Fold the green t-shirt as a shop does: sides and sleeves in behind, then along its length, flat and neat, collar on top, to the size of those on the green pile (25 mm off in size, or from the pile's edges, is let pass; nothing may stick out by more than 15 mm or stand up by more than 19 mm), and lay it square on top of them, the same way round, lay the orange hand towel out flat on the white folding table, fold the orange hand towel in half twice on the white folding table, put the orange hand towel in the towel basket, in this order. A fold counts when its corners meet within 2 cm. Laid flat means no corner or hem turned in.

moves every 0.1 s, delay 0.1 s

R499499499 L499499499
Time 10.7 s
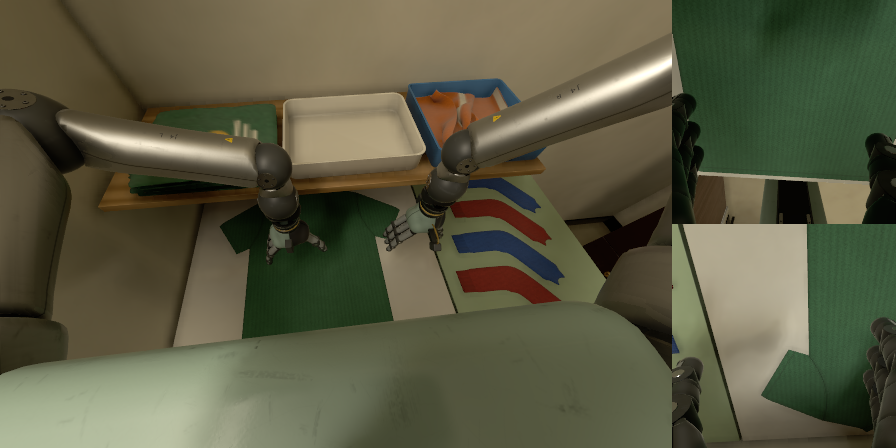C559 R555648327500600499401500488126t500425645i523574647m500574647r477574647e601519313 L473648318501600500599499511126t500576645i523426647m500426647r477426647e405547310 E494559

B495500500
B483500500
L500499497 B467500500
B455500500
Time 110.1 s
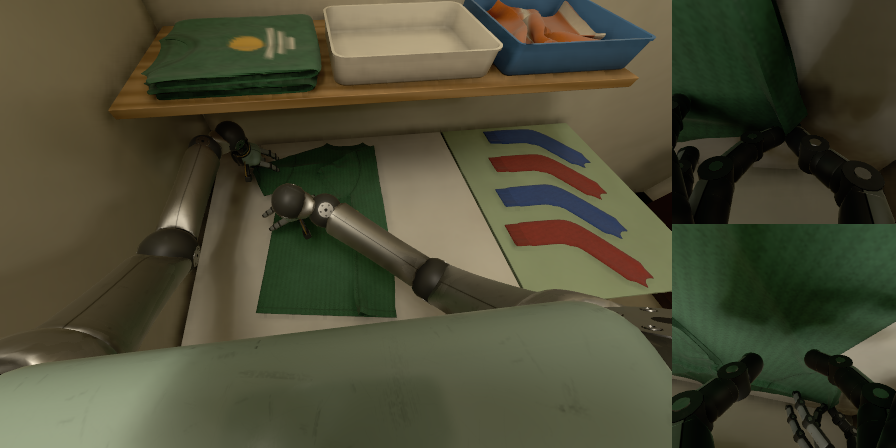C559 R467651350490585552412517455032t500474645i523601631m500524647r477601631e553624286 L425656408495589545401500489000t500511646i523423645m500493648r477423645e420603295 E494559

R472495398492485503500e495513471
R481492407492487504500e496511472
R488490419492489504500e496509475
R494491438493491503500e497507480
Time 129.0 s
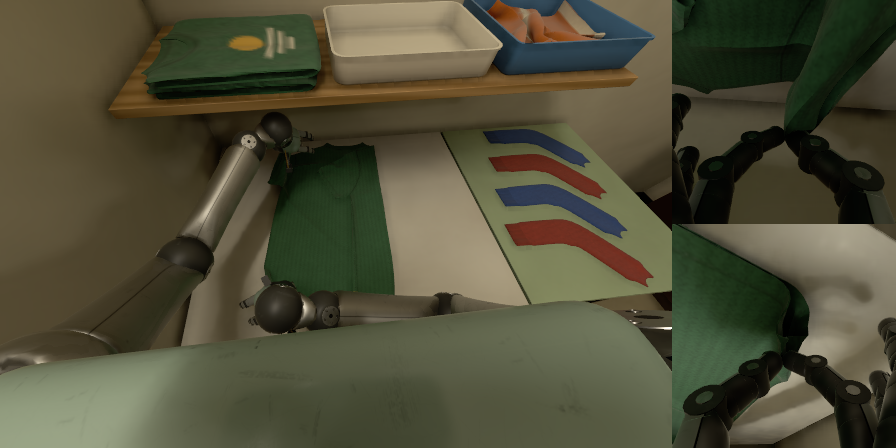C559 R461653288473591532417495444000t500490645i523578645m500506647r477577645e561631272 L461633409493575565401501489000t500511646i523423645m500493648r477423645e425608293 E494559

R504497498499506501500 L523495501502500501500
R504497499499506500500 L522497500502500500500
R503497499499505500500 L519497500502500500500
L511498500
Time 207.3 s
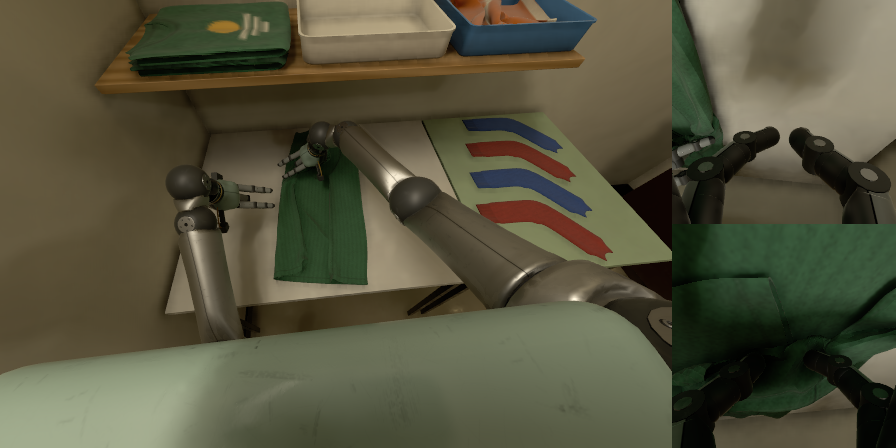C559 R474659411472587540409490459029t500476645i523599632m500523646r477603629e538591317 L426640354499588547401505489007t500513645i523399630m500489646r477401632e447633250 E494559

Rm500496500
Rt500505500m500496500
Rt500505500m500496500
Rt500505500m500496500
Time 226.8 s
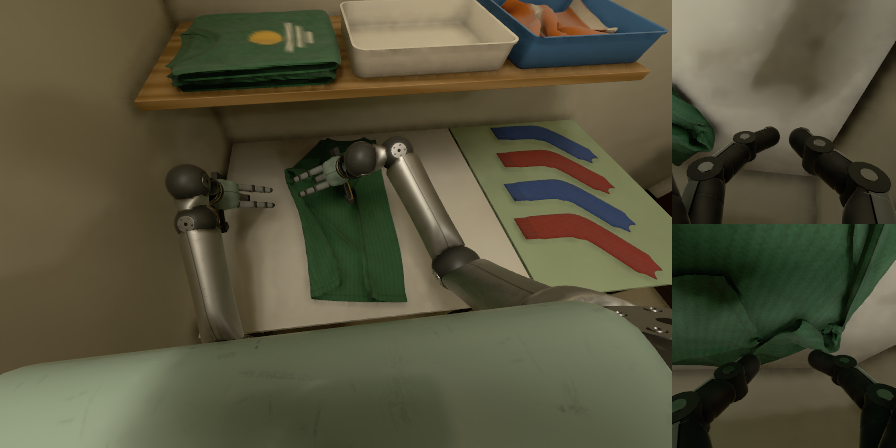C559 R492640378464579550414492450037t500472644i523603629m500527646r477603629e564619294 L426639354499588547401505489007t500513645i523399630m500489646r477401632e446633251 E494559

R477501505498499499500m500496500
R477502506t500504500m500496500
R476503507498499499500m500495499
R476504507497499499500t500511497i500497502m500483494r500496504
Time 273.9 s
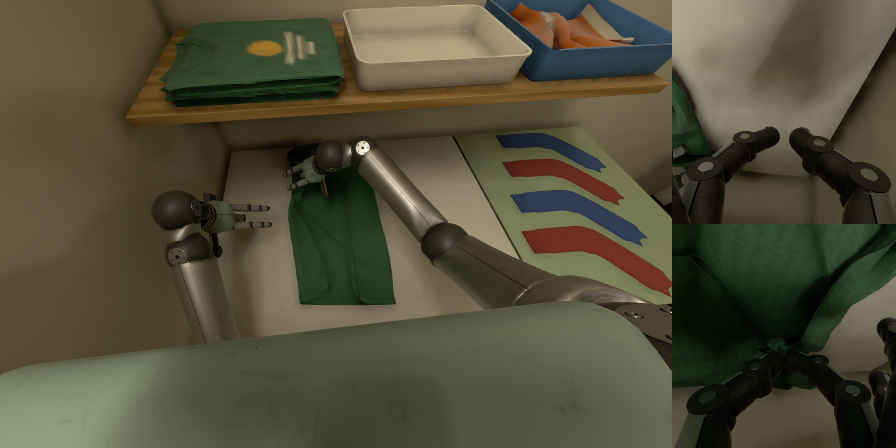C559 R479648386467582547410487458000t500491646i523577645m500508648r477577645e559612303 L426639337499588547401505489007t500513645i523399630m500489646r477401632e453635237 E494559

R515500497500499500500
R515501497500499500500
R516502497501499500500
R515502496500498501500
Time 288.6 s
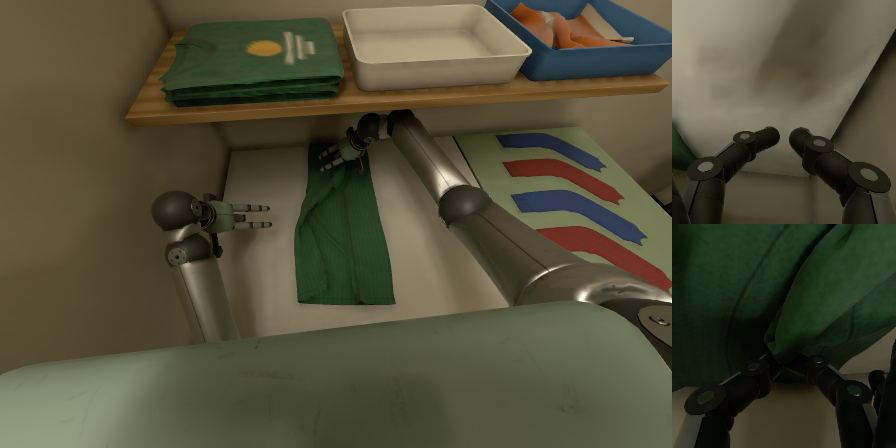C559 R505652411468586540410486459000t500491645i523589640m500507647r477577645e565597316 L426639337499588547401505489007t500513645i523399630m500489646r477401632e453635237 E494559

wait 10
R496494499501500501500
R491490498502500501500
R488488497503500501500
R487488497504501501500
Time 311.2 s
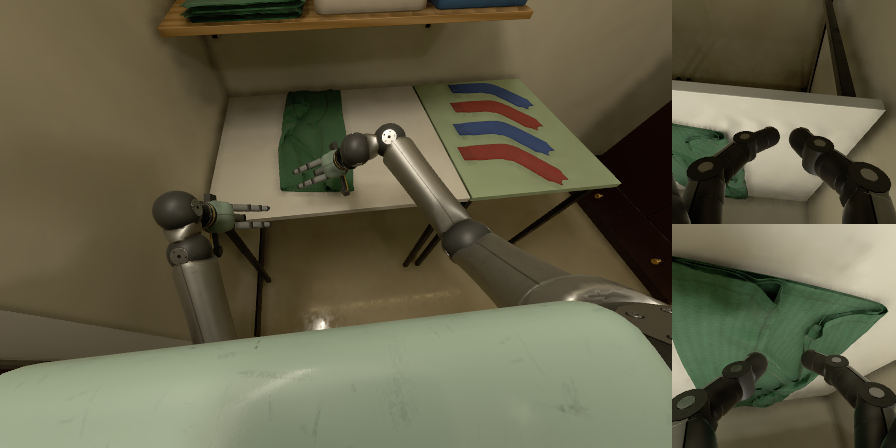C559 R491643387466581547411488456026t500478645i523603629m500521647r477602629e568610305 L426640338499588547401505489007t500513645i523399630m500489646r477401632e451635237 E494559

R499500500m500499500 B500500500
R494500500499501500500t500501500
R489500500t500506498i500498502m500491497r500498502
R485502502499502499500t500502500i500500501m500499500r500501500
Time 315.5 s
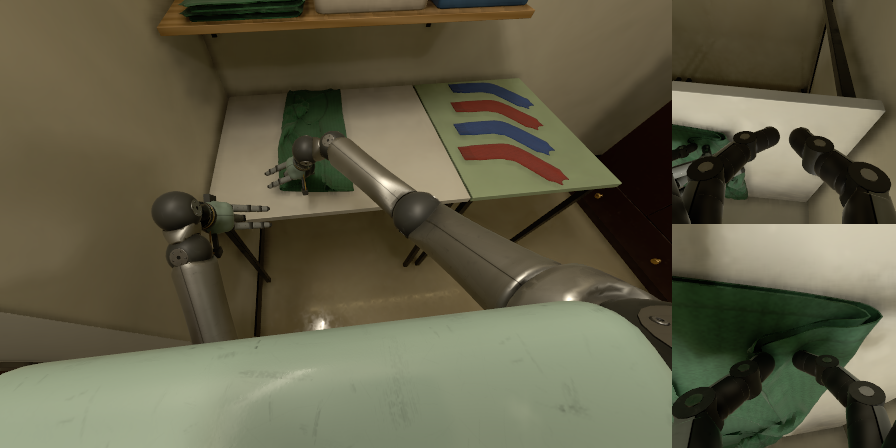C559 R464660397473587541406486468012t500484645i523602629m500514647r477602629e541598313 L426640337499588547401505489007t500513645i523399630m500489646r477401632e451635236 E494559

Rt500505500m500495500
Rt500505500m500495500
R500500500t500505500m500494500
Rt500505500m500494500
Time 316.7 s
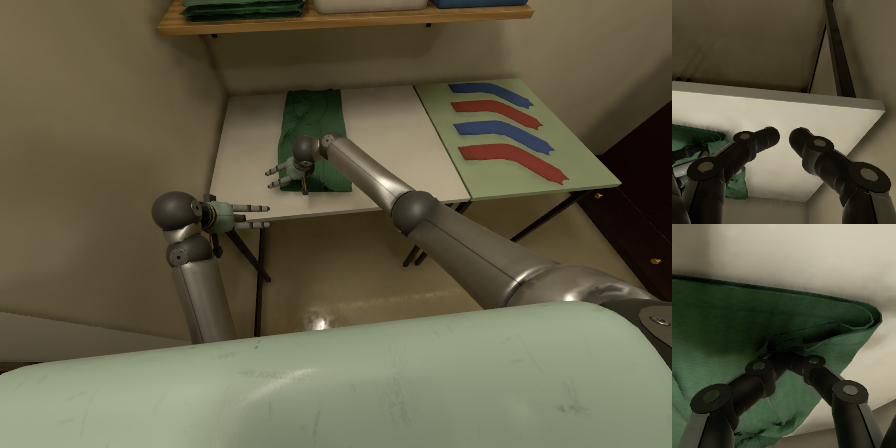C559 R464660397473587541406486468000t500495645i523599632m500505648r477598633e541598314 L426640337499588547401505489007t500513645i523399630m500489646r477401632e451635236 E494559

Rt500531478i500494505r500494505
R500500499t500530479i500494505r500493505
Ri500493505r500493505
hold
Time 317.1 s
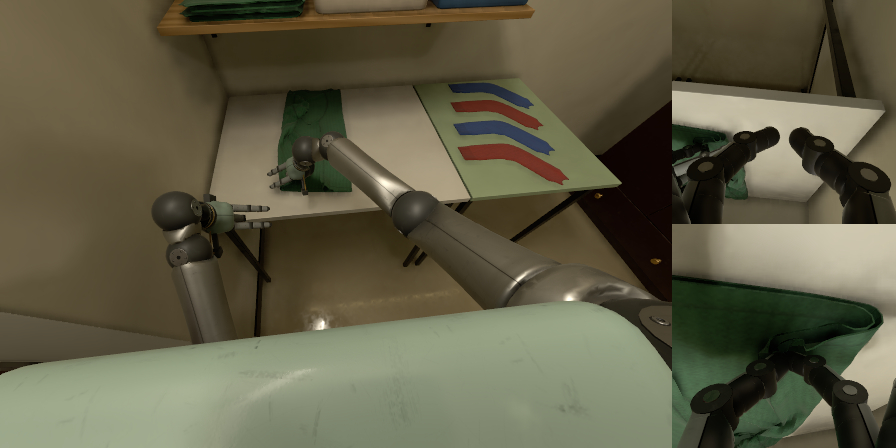C559 R464660397473587541406486468000t500496644i523594637m500506648r477592638e540598314 L426640337499588547401505489007t500513645i523399630m500489646r477401632e451635236 E494559

R501500499r500495503
Ri500496502
Ri500495503
R500501499i500495503r500496502
Ri500495502
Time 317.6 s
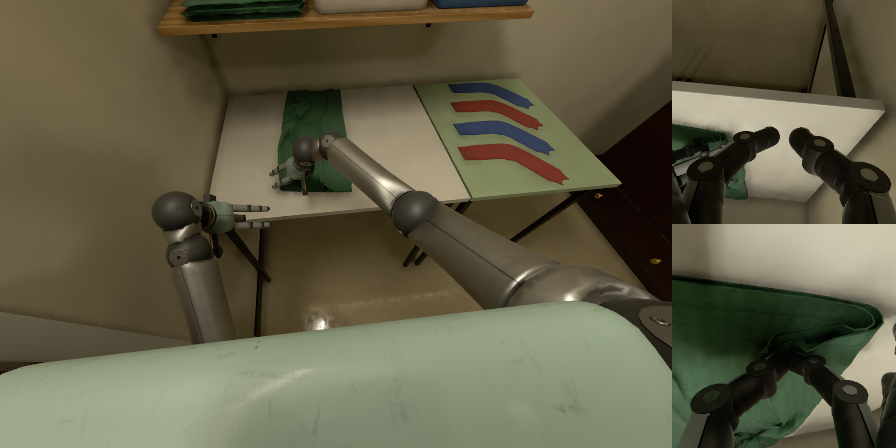C559 R464661397473587541406486468000t500496644i523585642m500506648r477586642e540598314 L426640337499588547401505489007t500513645i523399630m500489646r477401632e451635236 E494559

R501500499i500497501r500496502
R501500499i500498501r500496502
Ri500496502
Rr500497501
Ri500497501
Ri500498501r500498501
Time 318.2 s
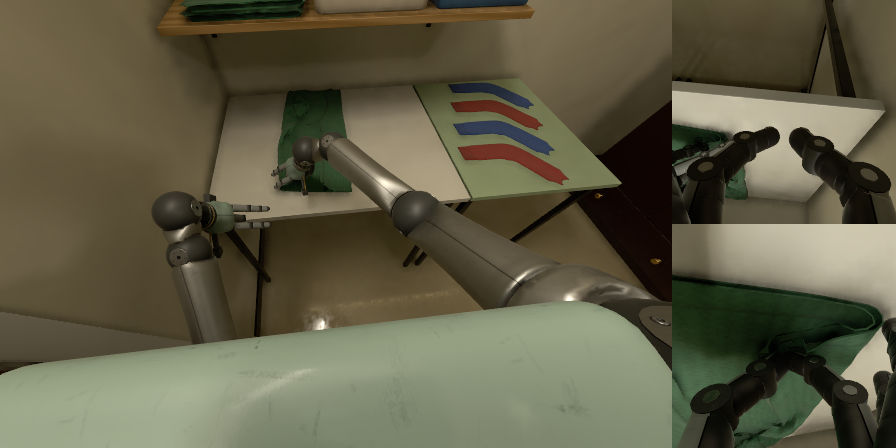C559 R464661397473587541406486468000t500496644i523578645m500506648r477579645e540598314 L426640337499588547401505489007t500513645i523399630m500489646r477401632e451635236 E494559

Ri500499500r500498501
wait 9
R501495499
R501492498
R501490498
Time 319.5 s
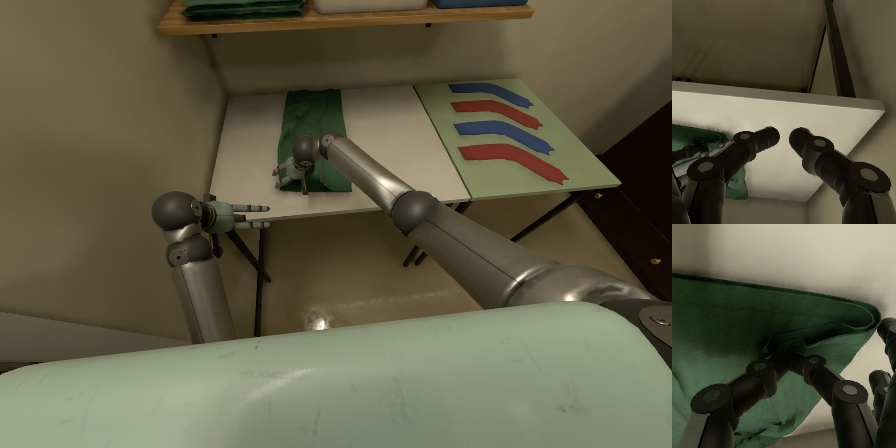C559 R464660397473587541406486468000t500496644i523577645m500506648r477578645e541598314 L426640337499588547401505489007t500513645i523399630m500489646r477401632e451635236 E494559

R501490496
R501491495499500500500
R502495494
R502498493
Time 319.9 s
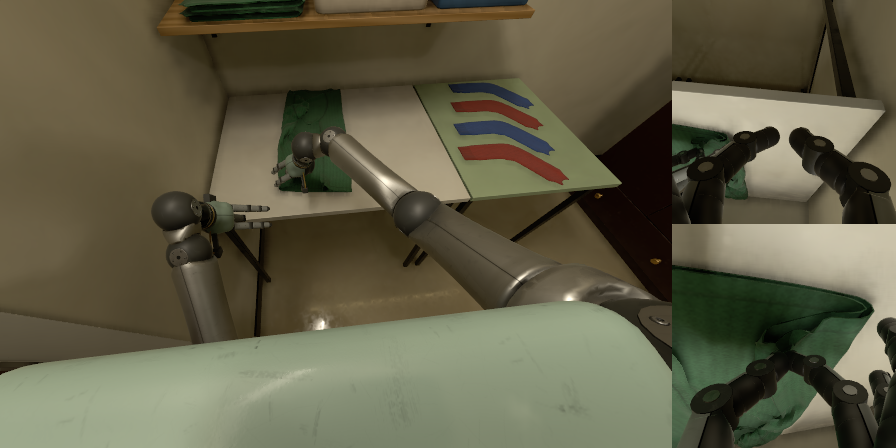C559 R464656396473588540406486468000t500496644i523577645m500506648r477578645e541598314 L426640337499588547401505489007t500513645i523399630m500489646r477401632e451635236 E494559

R503500491
R503499489t500504498i500506498m500490495r500505497
R504500489i500511494r500511494
R504500490i500508496m500489494r500508496
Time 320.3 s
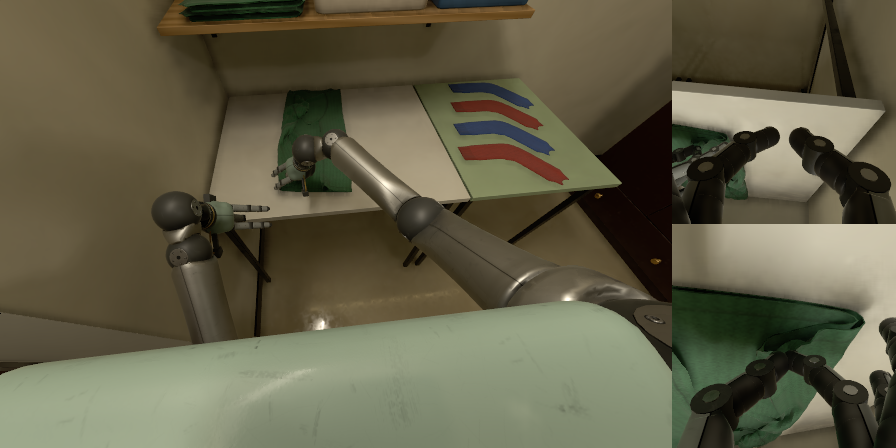C559 R465656392473588540406486468000t500495645i523581644m500506648r477579644e543601312 L426640337499588547401505489007t500513645i523399630m500489646r477401632e451635236 E494559

R503501490t500510495i500496502m500481490r500495502
R502500493t500510494m500481489r500493504
Rt500507496m500485492r500493504
Rt500503498i500493503m500491496r500493503
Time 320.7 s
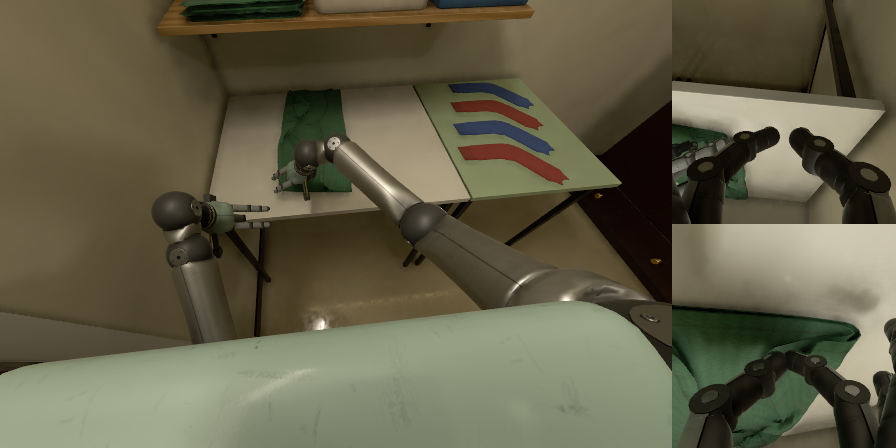C559 R466657389473588540406486468000t500494644i523580644m500506647r477580644e546604310 L426640337499588547401505489007t500513645i523399630m500489646r477401632e451635236 E494559

Rt500501499i500496502m500496498r500496502
R500498500t500501499i500500499r500500499
R499495503501500500500t500499499i500508496m500499498r500509496
R498491506502500500500t500495499i500514493m500503499r500519489
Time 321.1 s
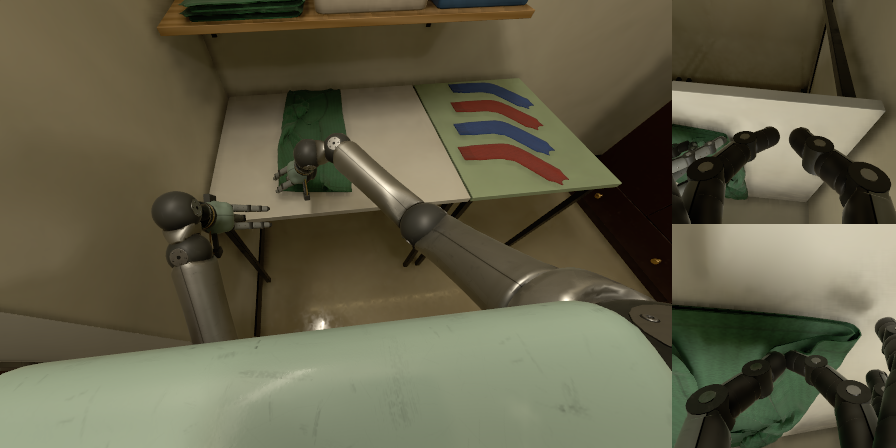C559 R466657389473588540406486468000t500493644i523577646m500507647r477576646e546603310 L426640337499588547401505489007t500513645i523399630m500489646r477401632e451635236 E494559

R498490508502500500500t500493500i500519489m500506500r500519489
R498491509503500500500i500516489r500518487
R497493510t500496501i500511492m500503501
R497496511502500501500t500499501i500509493r500507494
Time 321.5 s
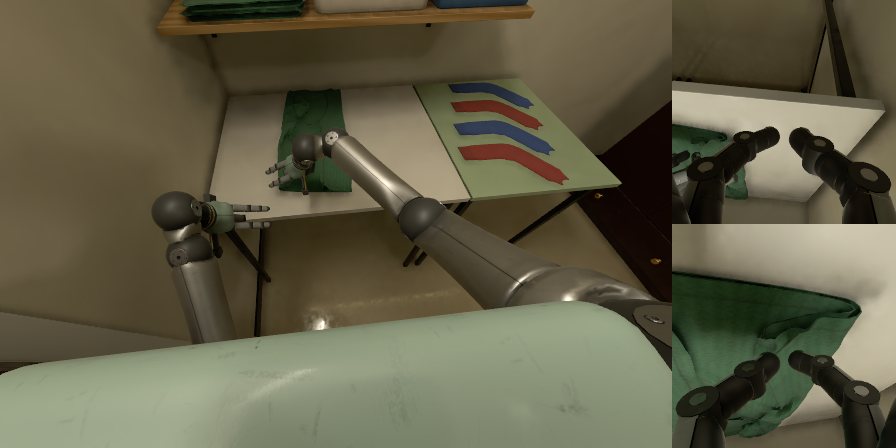C559 R465653394474586543406487468008t500487644i523597634m500512647r477599632e544600313 L426640337499588547401505489007t500513645i523399630m500489646r477401632e451635236 E494559

R496497515503500501500m500499500r500504497
R496499517503500501500t500501500
R496499518502499501500
R497501517502498501500t500501500m500499499
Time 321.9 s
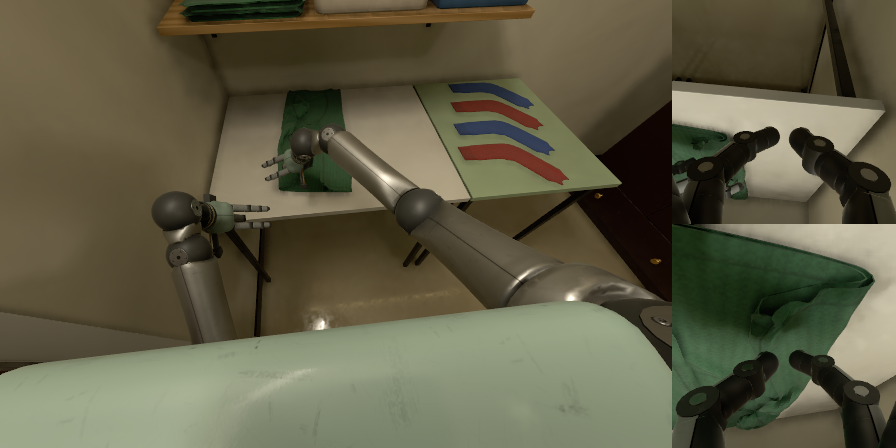C559 R463653400472585546406487467007t500487645i523602630m500512647r477603629e542597314 L426640337499588547401505489007t500513645i523399630m500489646r477401632e451635236 E494559

R497501513503499501500t500501500
R499502508t500501500
R500504504501499500500t500502500m500499500
R500508501501499500500
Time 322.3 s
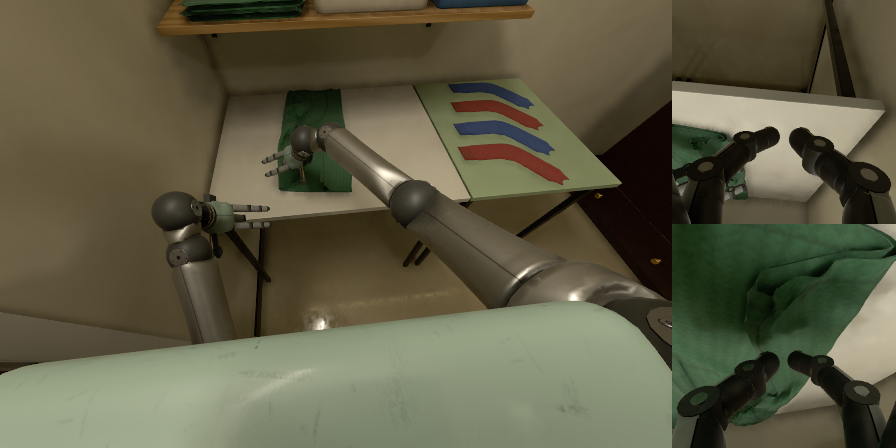C559 R462654406471583547407487465005t500487645i523602630m500511646r477603629e539593316 L426640337499588547401505489007t500513645i523399630m500489646r477401632e451635236 E494559

R500511499
R501513498
R500507498
hold
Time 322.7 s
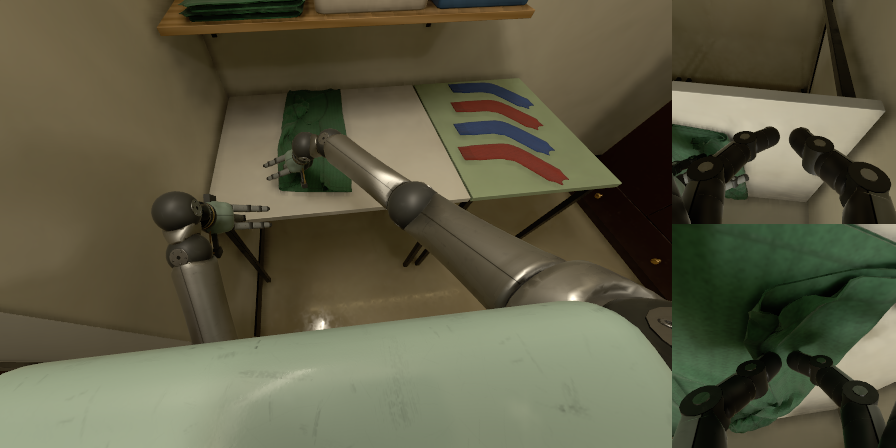C559 R462659406471583548407488465003t500489645i523602630m500510647r477603629e538593316 L426640337499588547401505489007t500513645i523399630m500489646r477401632e451635236 E494559

R501499499
hold
hold
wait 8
R501500499
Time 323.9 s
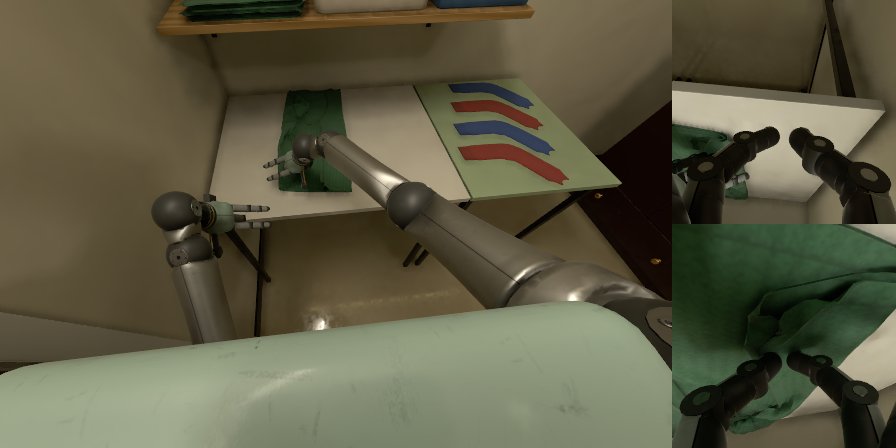C559 R462659406471583548407488465003t500489645i523602630m500510647r477603629e538593316 L426640337499588547401505489007t500513645i523399630m500489646r477401632e451635236 E494559

hold
hold
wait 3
R500500499
hold
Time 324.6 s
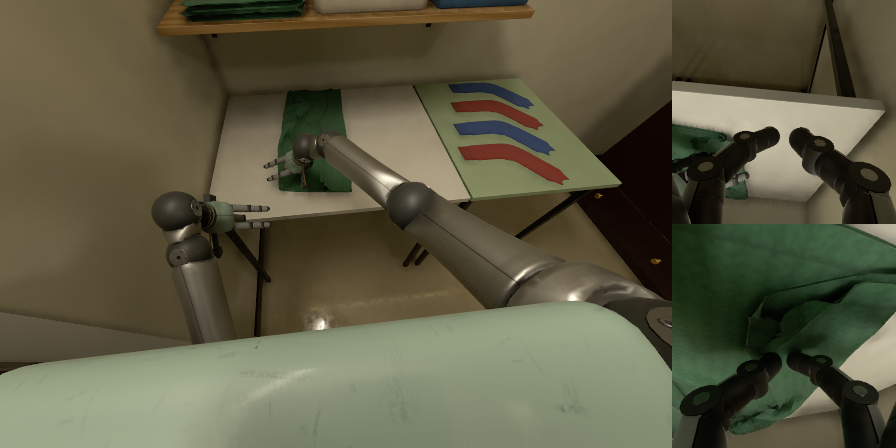C559 R462660406471583548407488465003t500489645i523602630m500510647r477603629e538594316 L426640337499588547401505489007t500513645i523399630m500489646r477401632e451635236 E494559

hold
R501499499
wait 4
R501500499
hold
hold
hold
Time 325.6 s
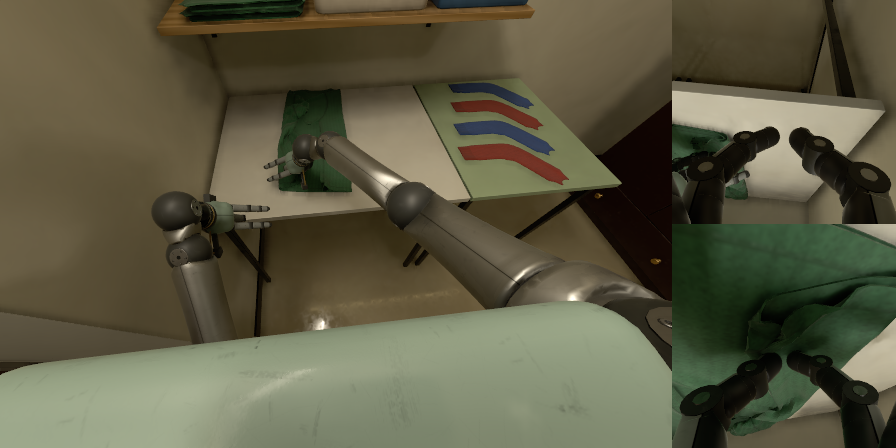C559 R462660406471583548407488465003t500489645i523602630m500510647r477603629e537593315 L426640337499588547401505489007t500513645i523399630m500489646r477401632e451635236 E494559

hold
Rt500499501
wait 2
R501499495
R502499491
R502500489
R502500489
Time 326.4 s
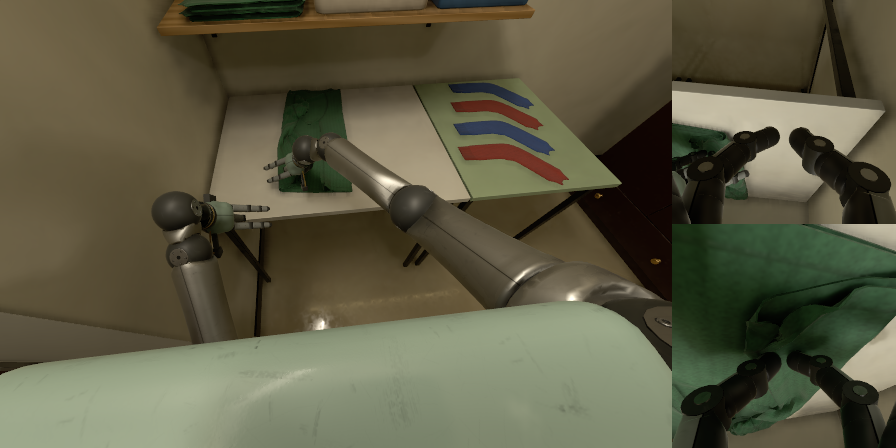C559 R462660404471583548407488465003t500489645i523602630m500510647r477603629e539595315 L426640337499588547401505489007t500513645i523399630m500489646r477401632e451635236 E494559

R502499490
R502499490
R501500490
R502499490
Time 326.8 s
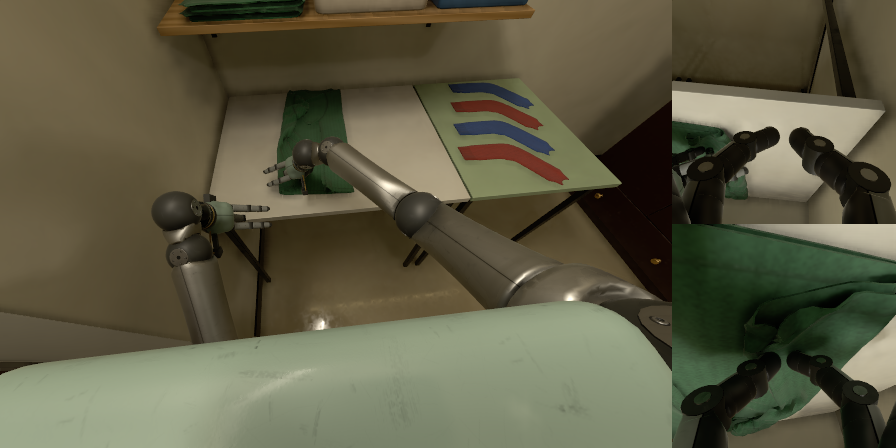C559 R463660400471583548407488465004t500488645i523602630m500510647r477603629e543599313 L426640337499588547401505489007t500513645i523399630m500489646r477401632e451635236 E494559

R502499490t500500499
R501500490
R501499494
R501499497
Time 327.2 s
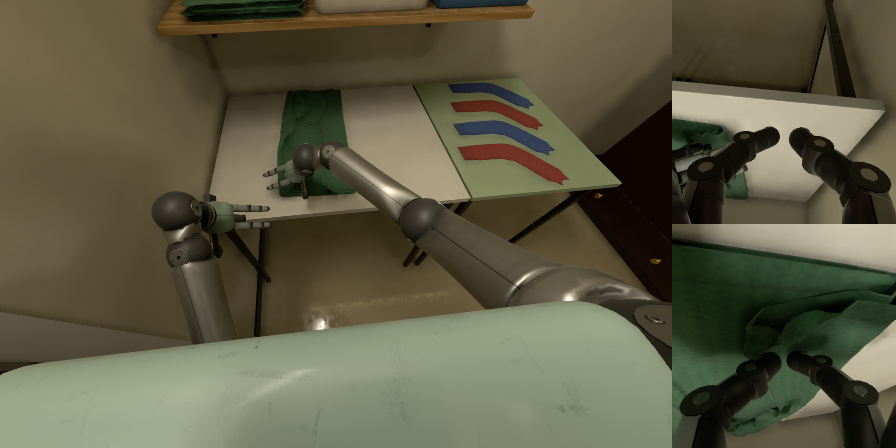C559 R463660396471583548407488465003t500489645i523602630m500510647r477603629e545602312 L426640337499588547401505489007t500513645i523399630m500489646r477401632e451635236 E494559

hold
hold
hold
R501499495t500500501
R501499491
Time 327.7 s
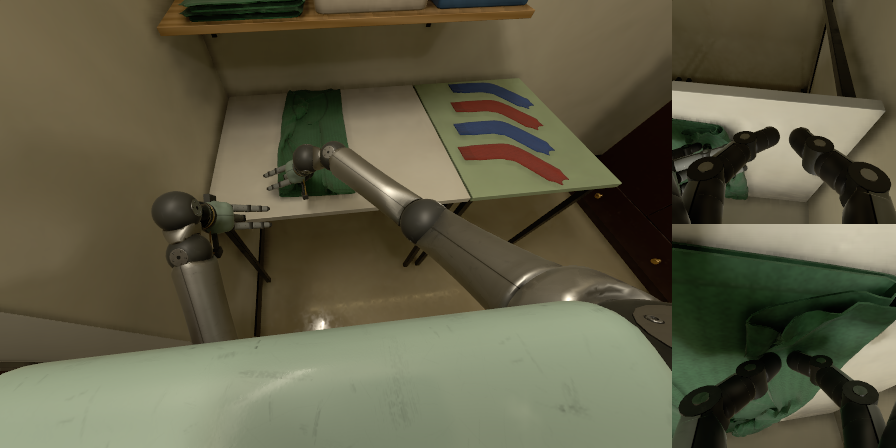C559 R463660396471583548407488465003t500489644i523602630m500510647r477603629e546602312 L426640337499588547401505489007t500513645i523399630m500489646r477401632e451635236 E494559

R502499489
R502499489
R502499489
R501499489
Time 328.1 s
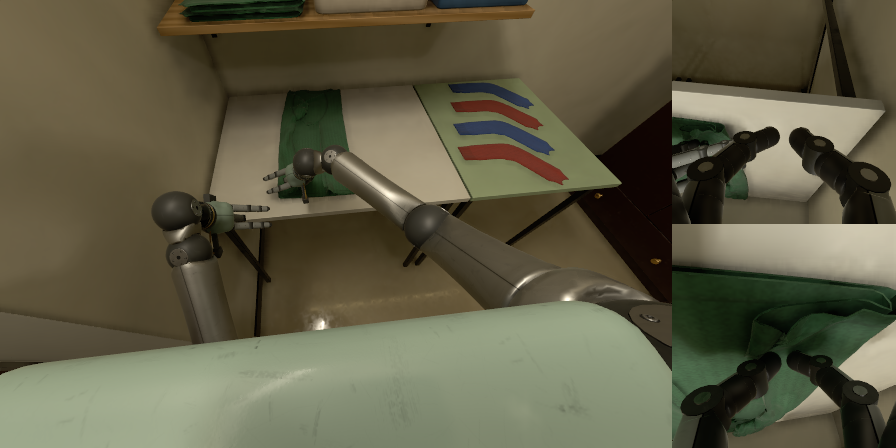C559 R464660392471583548407488465003t500489645i523602630m500510647r477603629e548604310 L426640337499588547401505489007t500513645i523399630m500489646r477401632e451635236 E494559

R502499489
R502499488
R501500488
R501499490
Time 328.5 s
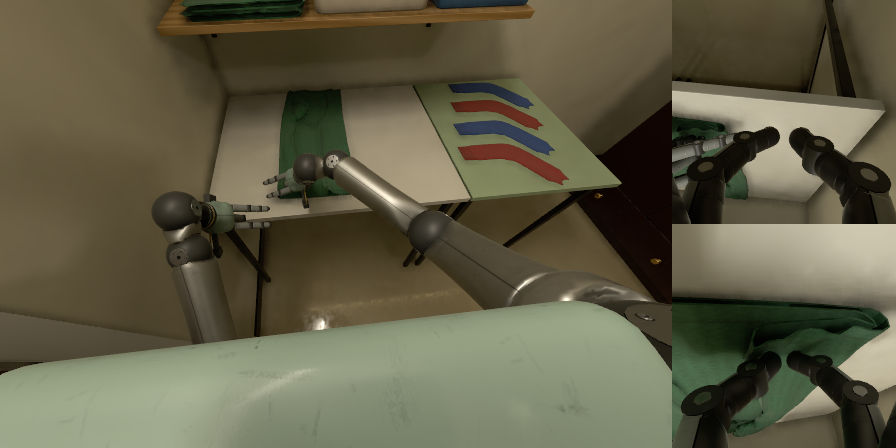C559 R464660386471583548407488465003t500489645i523602630m500510647r477603629e551608307 L426640337499588547401505489007t500513645i523399630m500489646r477401632e451635236 E494559

R501499494
hold
Rt500500499
hold
R501498499
R501493499
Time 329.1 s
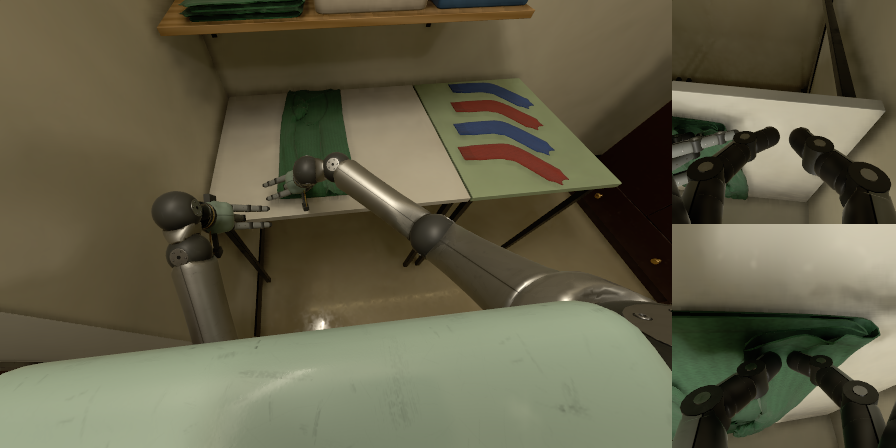C559 R464660385471583548407488465003t500489645i523602630m500510647r477603629e552608307 L426640337499588547401505489007t500513645i523399630m500489646r477401632e451635236 E494559

R501488499
R501485500
R502486501499500500500t500500501
R503490501
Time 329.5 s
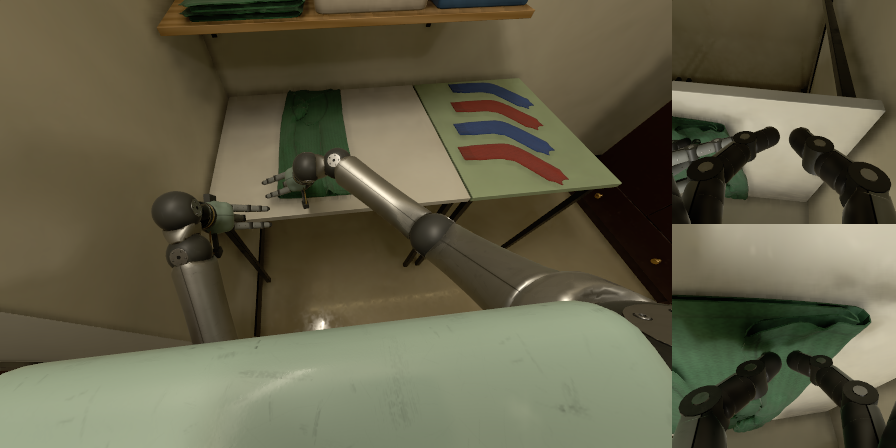C559 R465656385471583548407488465003t500489644i523602630m500510647r477603629e551608307 L426640337499588547401505489007t500513645i523399630m500489646r477401632e451635236 E494559

R504495501
R507497504499500500500
R511498507
R514499509499500500500
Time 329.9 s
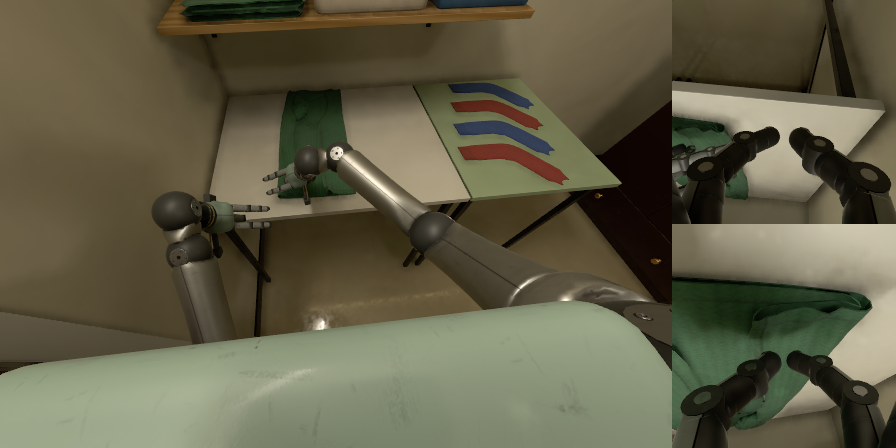C559 R467654387471584546407487465003t500489645i523602630m500510647r477603629e552607308 L426640337499588547401505489007t500513645i523399630m500489646r477401632e451635236 E494559

R516499511498500499500
R517499512
R516499512498500500500
R514499509
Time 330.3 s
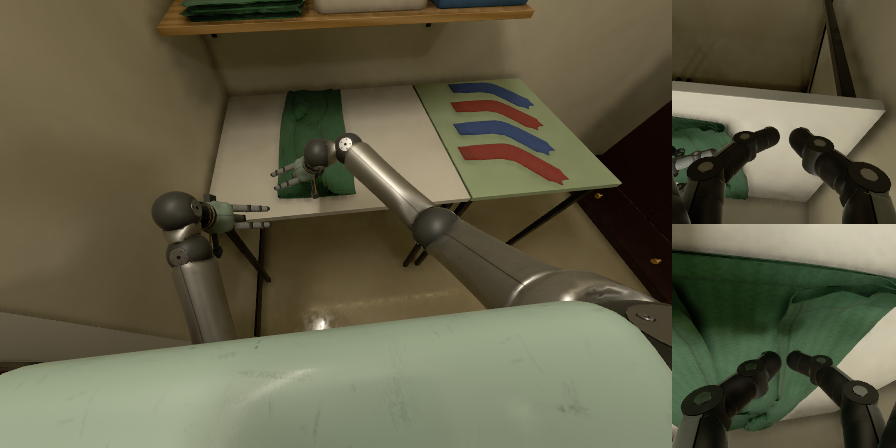C559 R474654392472585544407487465003t500489645i523602630m500510647r477603629e553605310 L426640337499588547401505489007t500513645i523399630m500489646r477401632e451635236 E494559

R511499507499500500500
R507500505499500500500
R504502503
R502506500
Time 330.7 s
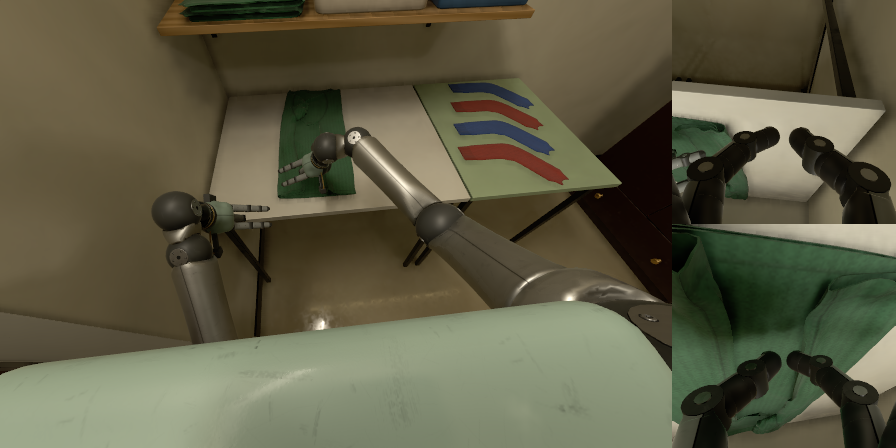C559 R478654395471586543407486465003t500489645i523602630m500510647r477603629e554604311 L426640337499588547401505489007t500513645i523399630m500489646r477401632e451635236 E494559

R502510499
R501512499
R501512500
R501507499
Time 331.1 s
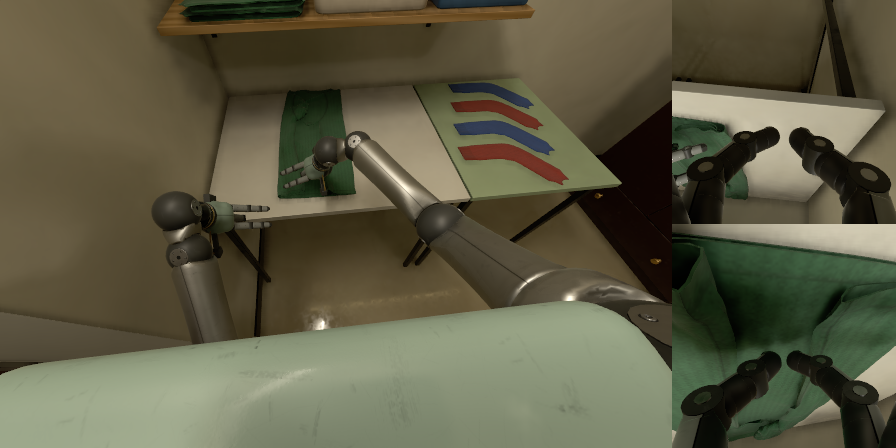C559 R478659396471586542407486465003t500489645i523602630m500510647r477603629e554605310 L426640337499588547401505489007t500513645i523399630m500489646r477401632e451635236 E494559

hold
R500499499
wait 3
R500500500
R500501500
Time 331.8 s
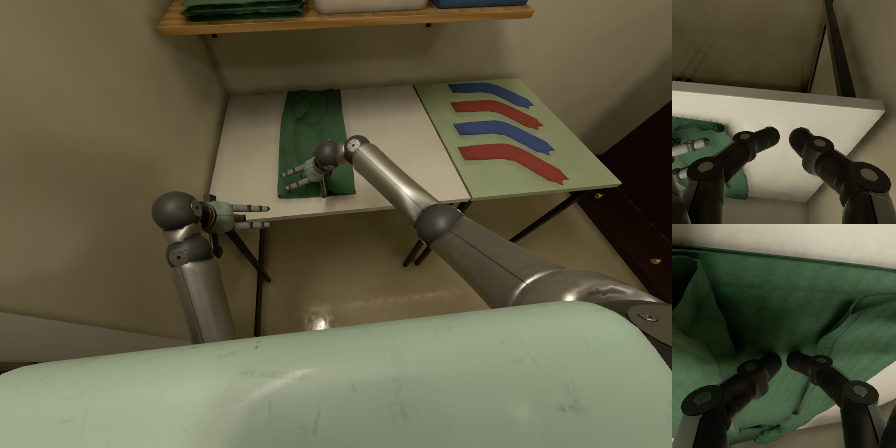C559 R478660396471586542407486465003t500489645i523602630m500510647r477603629e555605310 L426640337499588547401505489007t500513645i523399630m500489646r477401632e451635236 E494559

hold
R500501500
hold
hold
Rt500499500
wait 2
R500501498t500499500
R501501495
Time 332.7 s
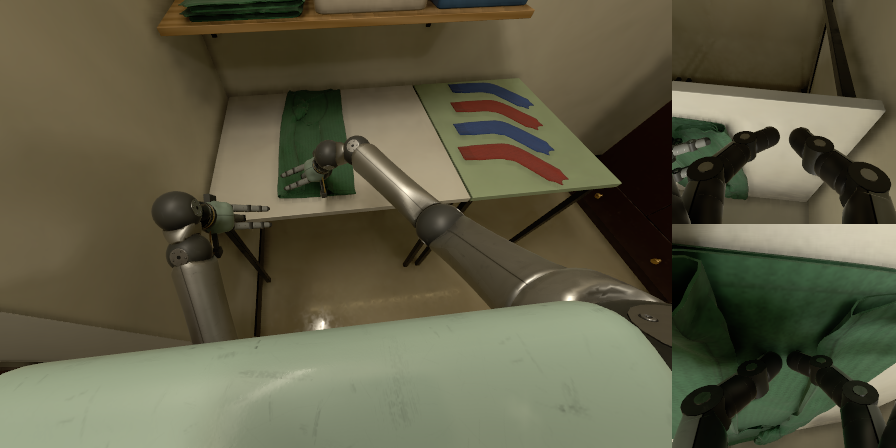C559 R478661396471586543407486465003t500489645i523602630m500510647r477603629e554605310 L426640337499588547401505489007t500513645i523399630m500489646r477401632e451635236 E494559

R502501493
R503502490
R503503489
R503504488t500498501
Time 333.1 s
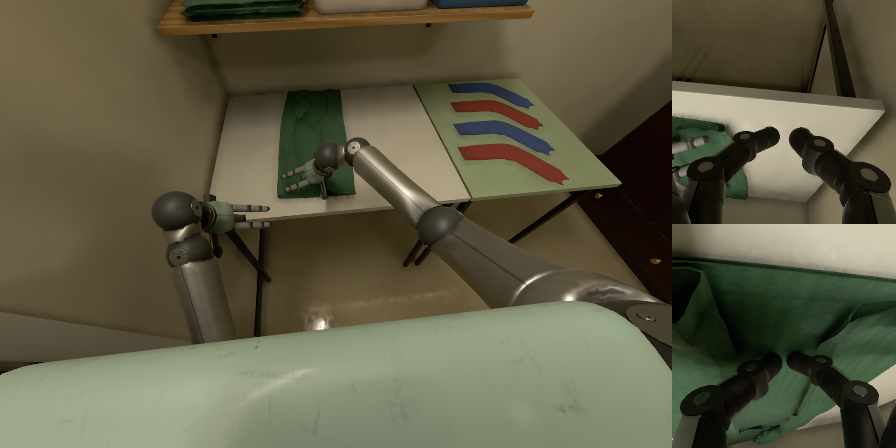C559 R479661393471586543407486465002t500490644i523602630m500510647r477603629e556607309 L426640337499588547401505489007t500513645i523399630m500489646r477401632e451635236 E494559

R503505488
R503506488
R503507487
R504507487
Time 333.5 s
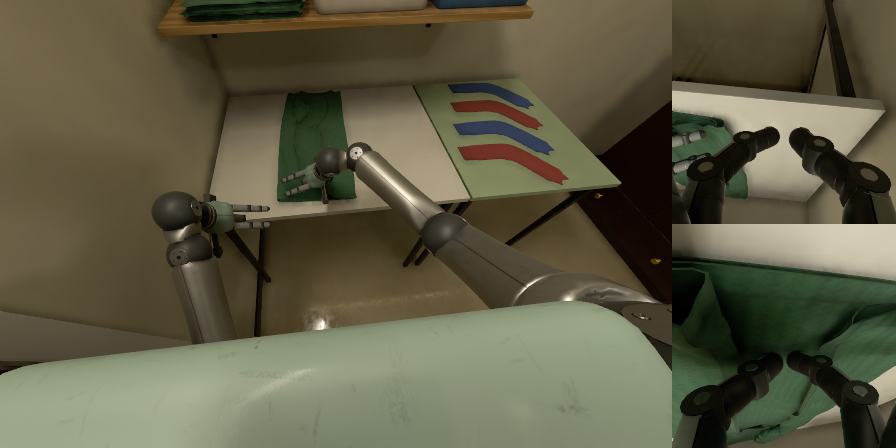C559 R479661390471585543407486465002t500490644i523602630m500510647r477603629e559609307 L426640337499588547401505489007t500513645i523399630m500489646r477401632e451635236 E494559

R504508486t500496502
R504509486
R504509486t500494503
R504509486
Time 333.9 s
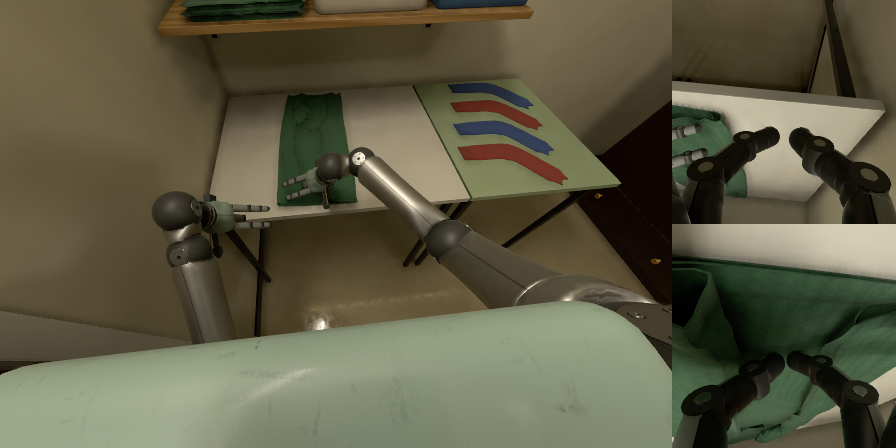C559 R480661385471585544407486465001t500492643i523602630m500510647r477603629e561612304 L426640338499588547401505489007t500513645i523399630m500489646r477401632e451635237 E494559

R504510486t500493503
R504510486
R504511485t500492504
R505511485t500491504
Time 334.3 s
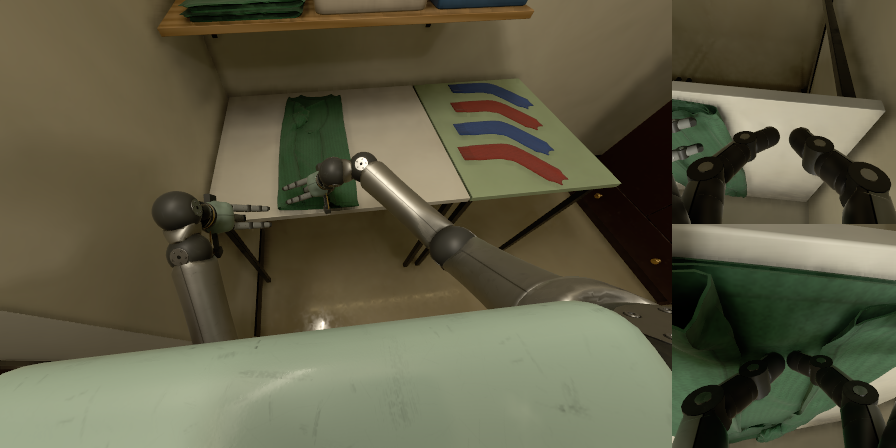C559 R481661382471585544407486465000t500492643i523602630m500510647r477603629e563613302 L426640338499588547401505489007t500513645i523399630m500489646r477401632e451635237 E494559

R505511484
R505512484t500490504
R505512486t500489505
R504512488
